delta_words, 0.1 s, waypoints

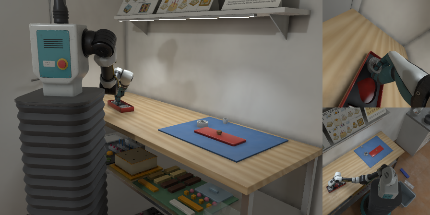R -289 469 1988, -6 100 4, -50 -7 87, 1, tips 16 36 124, 16 59 125, 7 45 63, -10 43 56, -22 42 51. Base. Camera 500, 0 25 97, 100 -1 0

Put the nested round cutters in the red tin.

R right 1 open 3t500497500i500501500m500500500r500500500l500500500 B500500500
